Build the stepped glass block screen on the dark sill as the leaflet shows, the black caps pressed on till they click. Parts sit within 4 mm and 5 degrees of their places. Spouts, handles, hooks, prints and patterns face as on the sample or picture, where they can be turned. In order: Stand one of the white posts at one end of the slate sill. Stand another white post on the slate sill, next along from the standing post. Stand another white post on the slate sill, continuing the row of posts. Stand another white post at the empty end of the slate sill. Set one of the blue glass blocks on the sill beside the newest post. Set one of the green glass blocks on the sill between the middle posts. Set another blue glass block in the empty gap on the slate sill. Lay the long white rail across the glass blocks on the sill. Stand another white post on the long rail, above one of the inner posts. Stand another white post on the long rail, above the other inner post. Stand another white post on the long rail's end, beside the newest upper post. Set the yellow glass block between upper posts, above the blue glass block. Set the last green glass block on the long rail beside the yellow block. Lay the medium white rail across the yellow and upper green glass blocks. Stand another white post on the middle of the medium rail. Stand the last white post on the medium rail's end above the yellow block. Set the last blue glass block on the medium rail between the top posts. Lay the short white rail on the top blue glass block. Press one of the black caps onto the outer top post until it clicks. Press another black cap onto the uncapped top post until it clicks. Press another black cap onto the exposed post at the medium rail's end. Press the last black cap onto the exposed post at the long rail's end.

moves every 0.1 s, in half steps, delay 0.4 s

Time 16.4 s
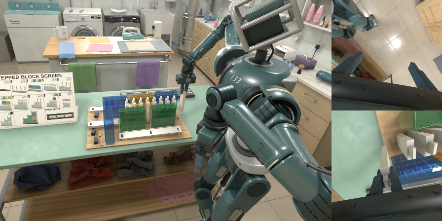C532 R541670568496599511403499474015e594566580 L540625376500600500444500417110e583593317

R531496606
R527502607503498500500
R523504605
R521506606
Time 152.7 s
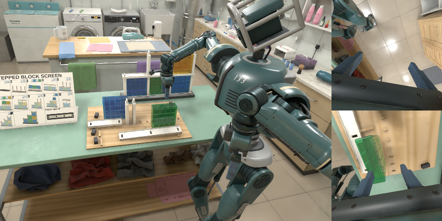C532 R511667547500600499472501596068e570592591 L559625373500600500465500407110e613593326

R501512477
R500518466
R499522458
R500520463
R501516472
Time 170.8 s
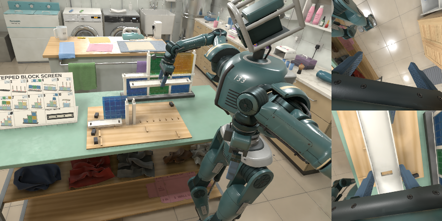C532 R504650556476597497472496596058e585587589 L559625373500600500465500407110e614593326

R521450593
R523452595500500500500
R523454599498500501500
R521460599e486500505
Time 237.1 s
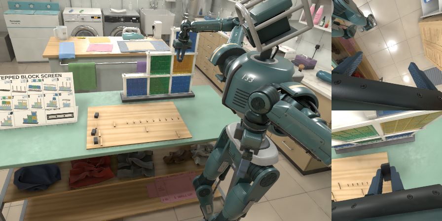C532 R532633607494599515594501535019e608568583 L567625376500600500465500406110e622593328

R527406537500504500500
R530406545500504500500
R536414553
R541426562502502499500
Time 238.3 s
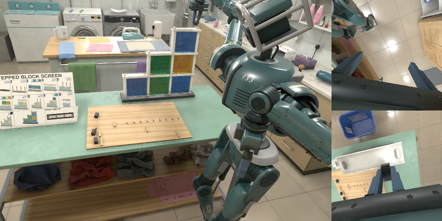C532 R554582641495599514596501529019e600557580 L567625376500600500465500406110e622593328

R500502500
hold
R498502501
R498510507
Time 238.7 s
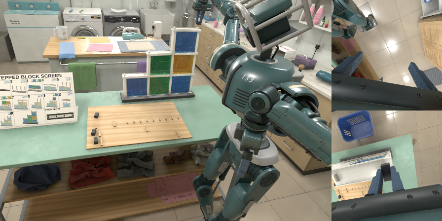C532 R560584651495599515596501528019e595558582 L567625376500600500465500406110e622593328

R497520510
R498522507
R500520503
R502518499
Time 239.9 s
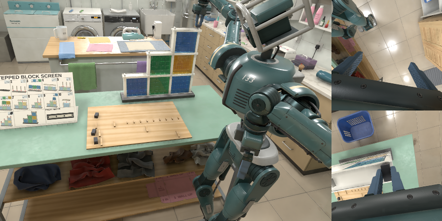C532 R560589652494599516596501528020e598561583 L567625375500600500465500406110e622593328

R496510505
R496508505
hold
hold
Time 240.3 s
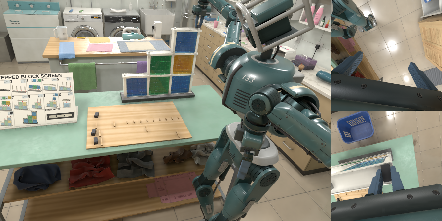C532 R560590652494598516596501527019e599562583 L567625375500600500465500406110e622593328

hold
R500502503500500500500
hold
hold
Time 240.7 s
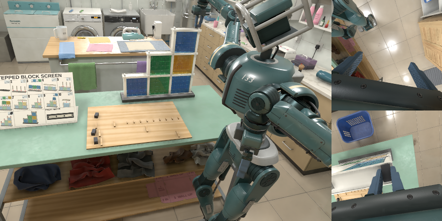C532 R559590653495599516596501528019e598562583 L567625375500600500465500406110e622593328

hold
R500500500
hold
hold
hold
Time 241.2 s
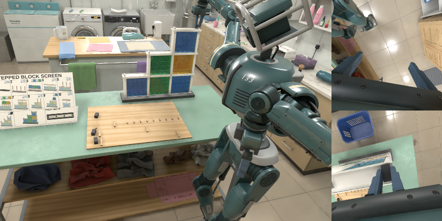C532 R559590653495599516596501528019e598561583 L567625375500600500465500406110e622593328

R500500500500500500521
R500502500
R500506500
R502506499
R502502499499500498500
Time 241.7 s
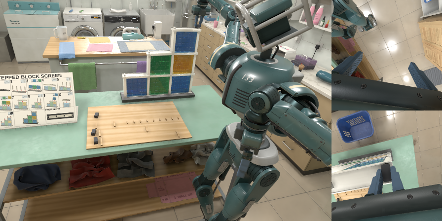C532 R559590653495599516596501528019e598561583 L567625376500600500465500406110e622593328

R500494500
R497486500
R499482498
R500480500
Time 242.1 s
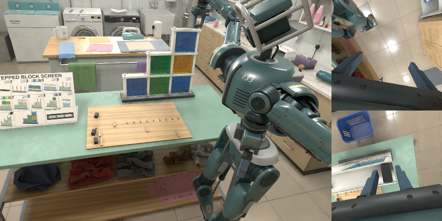C532 R559591653495599516596501528040e598562583 L567625376500600500465500406110e622593328

R499484506
R497492512
R495498511
hold
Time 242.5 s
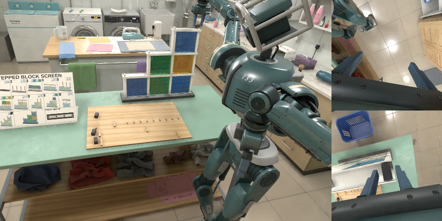C532 R559589653495599515596500528040e596561583 L567625376500600500465500406110e622593328

R501500502
R501500502501500502460
hold
R500500500
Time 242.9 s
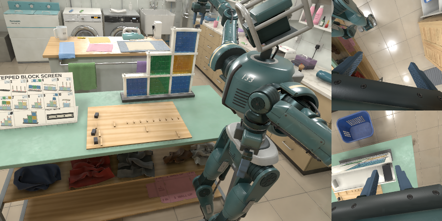C532 R559586654495599515596500528040e592560583 L567625376500600500465500406110e622593328

hold
hold
hold
hold
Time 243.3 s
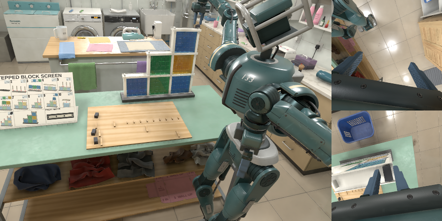C532 R559586655495599516596501528027e592560583 L567625376500600500465500406110e622593328

hold
hold
hold
hold
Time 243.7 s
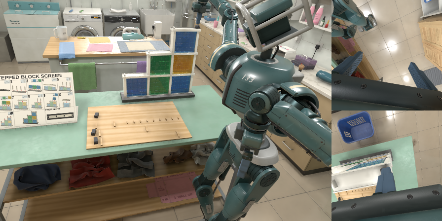C532 R559586655495599516596501528000e592560583 L567625375500600500465500406110e622593328

R500508500
R500514500
R500516500
R500516500
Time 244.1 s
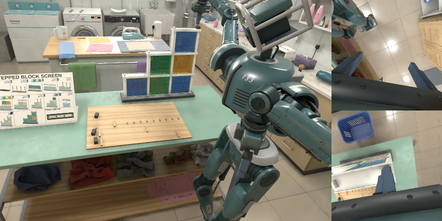C532 R559586655495599516596501528000e592560583 L567625375500600500465500406110e622593328

R500524503499500498500
R498530504
R496534505
R496538508
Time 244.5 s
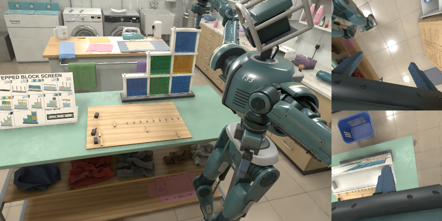C532 R559588654494599516596501528000e594560584 L567625375500600500465500406110e622593328

R495540511
hold
hold
R494536509
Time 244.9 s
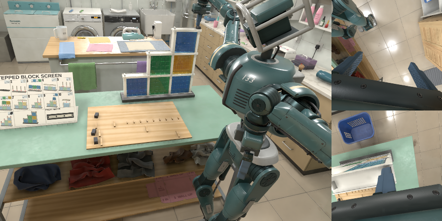C532 R559588654494598517596501527000e595561583 L567625375500600500465500406110e622593328

R494518509
R495500506
R496496505
hold
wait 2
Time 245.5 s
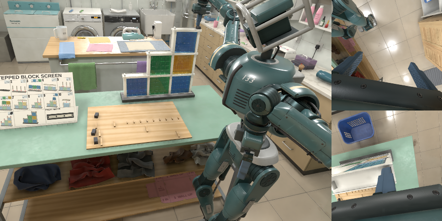C532 R559588654494598517596501527000e595561583 L567626375500600500465500406110e622593328

hold
hold
hold
R501500502
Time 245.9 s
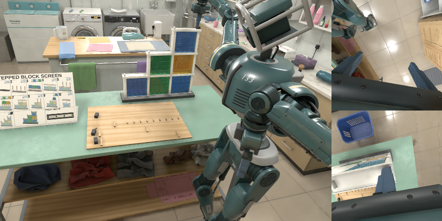C532 R559587654495599515596500528000e593560583 L567625375500600500465500406110e622593328

hold
hold
hold
R500478500
R500456500
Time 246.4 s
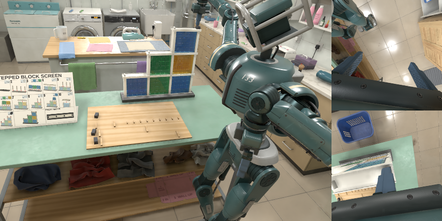C532 R559587655495599516596500528000e593560583 L567625375500600500465500406110e622593328

R499452496
R497460492500500500540
R491474484
R484490472
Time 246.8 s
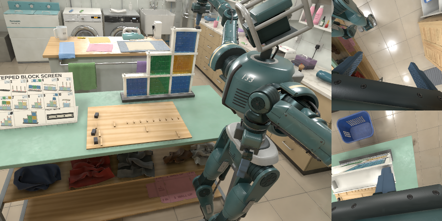C532 R559587655495599515596500528000e591559583 L567625376500600500465500406110e622593328

R477504452500504500500
R470518435500506500500
R463534426500508500500
R459542421500508500500
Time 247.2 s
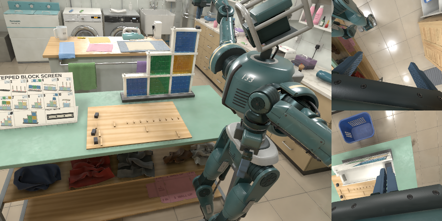C532 R559577654495599516596500527004e585555582 L567625375500600500465500406110e622593328

R463540430498506501500e542512494
R474530447498504501500e523510498
R486518471e512506499
hold
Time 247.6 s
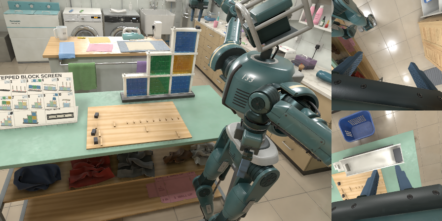C532 R552580640496599516597500524040e599555579 L567625375500600500465500406110e622593328

R500500500
hold
B501500500
B507500500
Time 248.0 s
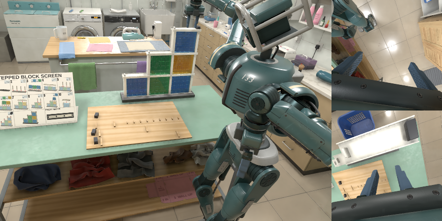C532 R546587628496599516598500520040e606556577 L567625376500600500465500406110e622593328

B520500500
B534501500
B547501499
B555501499
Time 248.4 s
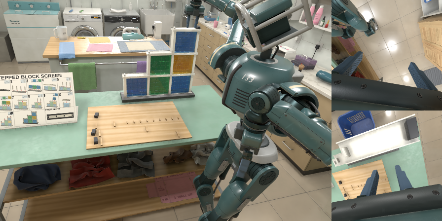C532 R546587628496599516598500521040e606556578 L567625376500600500465500406110e622593328

B560500499
B560500499
B558501499
B551501500
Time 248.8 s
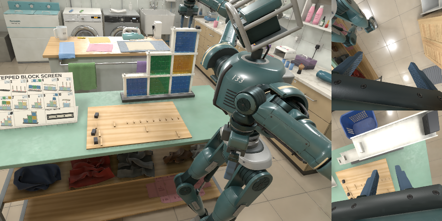C532 R534587625496599516598501521040e593556574 L554625372499600500465500406110e609593325

B542501500
B530500500
B515500500
hold
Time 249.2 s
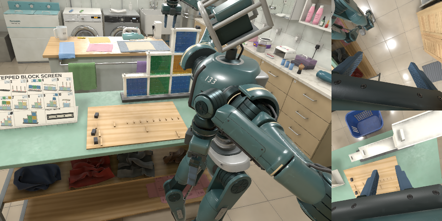C532 R508587619496599516598500520040e568556568 L528625366500600500464500407110e583593318

hold
hold
hold
hold
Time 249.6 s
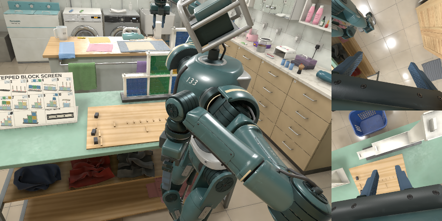C532 R495587615497599516598500520040e554556564 L515625362500600500464500407110e570593315

hold
hold
R492518489
R481540474
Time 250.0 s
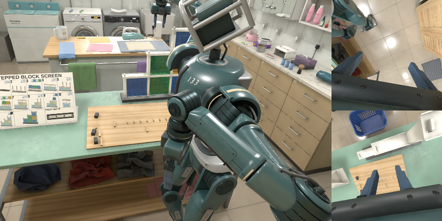C532 R496587615496599516598500520040e555556564 L515625362500600500464500407110e570593315

R473560460
R468572449
R463582443
R460586442
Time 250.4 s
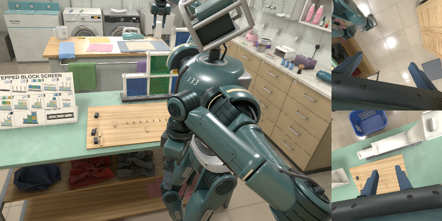C532 R495588614496599516598500520040e555557564 L515625362500600500464500407110e570593315

R460584442500502500500
R460584442500504500500
R460582442
R460582442498502501500e473516520
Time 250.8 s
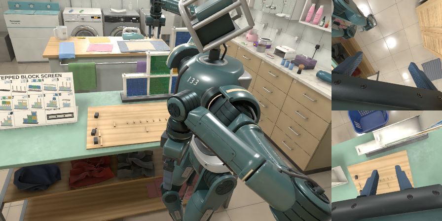C532 R489601605496599516598500520040e558560565 L515625362500600500464500407110e570593315

R458582439498504501500e462518523
R455580439500504500500e451518524
R454578437500504500500
R451576437500504500500
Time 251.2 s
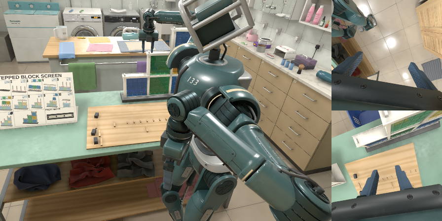C532 R480622590497599517598500519040e555562567 L515625362500600500464500407110e570593315

R451572437500504500500
R448572436498506501500
R448570436498506501500
R445566436500504500500
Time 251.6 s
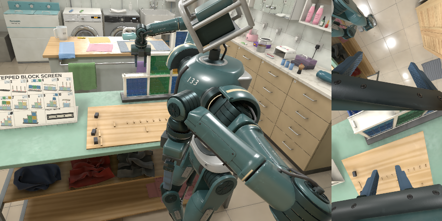C532 R471639576497599516599500516040e545566572 L515625362500600500464500407110e570593315

R444564434500504500500
R443564433500506500500
R442564431
R440560432501504502500
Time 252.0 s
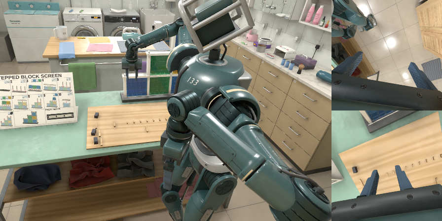C532 R460654562498599516599500512040e527575577 L515625362500600500464500407110e570593315

R438560429501504502500
R436558430498504501500e426588460
R436556430498504501500e429578451
R436556430501504502500
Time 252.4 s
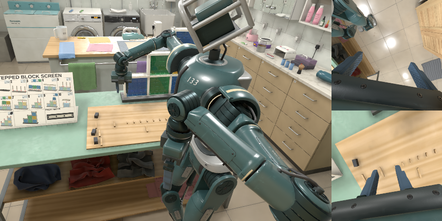C532 R447668547499599517600500509040e509594577 L515625362500600500464500407110e570593315

R441558429500504500500
R438558429500504500500
R440554432
R443552435500502503500
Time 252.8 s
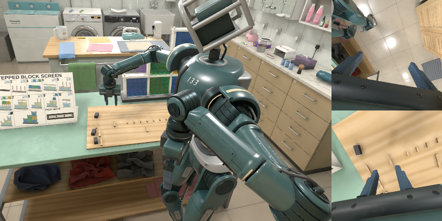C532 R433680531498599517600501506040e493614569 L515625362500600500464500407110e570593315

R455542449
R470528465
R484514485500500500500
hold
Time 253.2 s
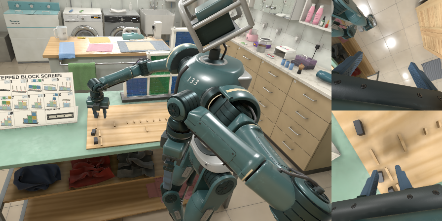C532 R420692516499598518600500503040e480628553 L515625362500600500464500407110e570593315

R498500501
hold
R500502500
R500514500
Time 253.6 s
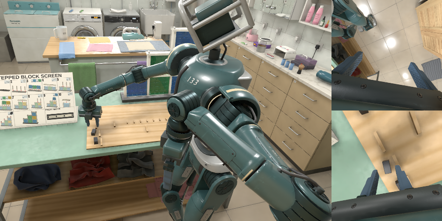C532 R413698507498598518600501503040e474633543 L515625362500600500464500407110e570593315

R501528502
R503538500
R500540500
R500536500
R500526500498500501460
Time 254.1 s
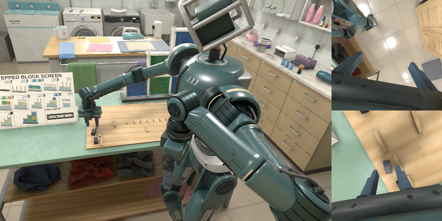C532 R412699507498598518600502503040e474633542 L515625362500600500464500407110e570593315

R500514500
R500506500
hold
hold
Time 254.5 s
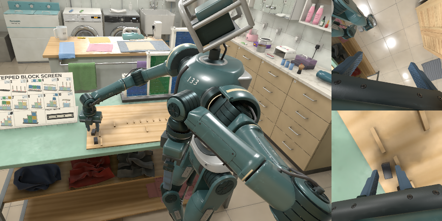C532 R412707507498598518600501503040e474636540 L515625362500600500464500407110e570593315

R501482502
R502462503
R506450508
R513448518
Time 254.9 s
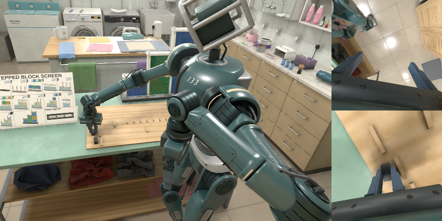C532 R412709507498599517600502503019e475637540 L515625362500600500464500407110e570593315

R525438534
R537426550
R544422557500498497500
R547422560500496497500
